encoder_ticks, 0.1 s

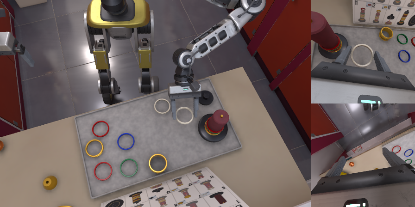R joints -14 131 21 116 -53 75 -146, 360 -299 1091, 0 0 -100, 0 100 0, 110. L joints 75 66 -94 123 30 -63 -102, 493 265 925, 71 5 -71, 7 -100 0, 68. Torso joints 417. Base. Camera 794 137 1738, -39 2 -92, 4 100 1
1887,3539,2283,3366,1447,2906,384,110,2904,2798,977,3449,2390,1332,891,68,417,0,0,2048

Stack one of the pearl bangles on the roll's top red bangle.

1887,3538,2283,3366,1447,2906,384,110,2968,2858,1012,3454,2506,1344,788,63,417,0,0,2048
